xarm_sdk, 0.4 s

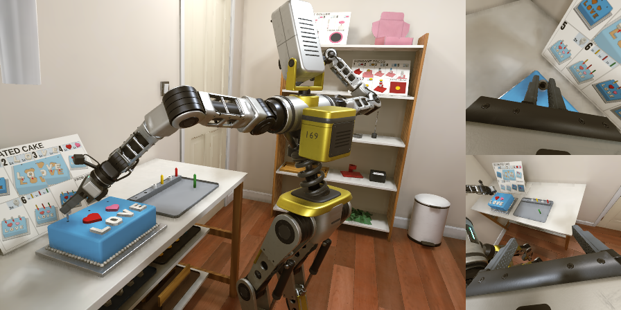R 303 -279 486, 40 67 -62, 83 -55 -5, 110. L 309 721 132, 35 67 -65, 89 -46 1, 19. Base. Camera -621 931 527, 71 -65 -26, -67 -74 4
right.set_servo_cartesian([302.9, -279.1, 486.0, -175.5, -51.3, 53.2])
right.set_gripper_position(850)
left.set_servo_cartesian([309.3, 721.4, 131.6, 179.5, -49.3, 63.2])
left.set_gripper_position(144)
base.move(0.0, 0.0, 0.0)

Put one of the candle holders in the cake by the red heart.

right.set_servo_cartesian([302.9, -279.1, 486.1, -175.5, -51.3, 53.2])
left.set_servo_cartesian([309.3, 721.3, 120.3, 179.4, -49.3, 63.2])
left.set_gripper_position(1)
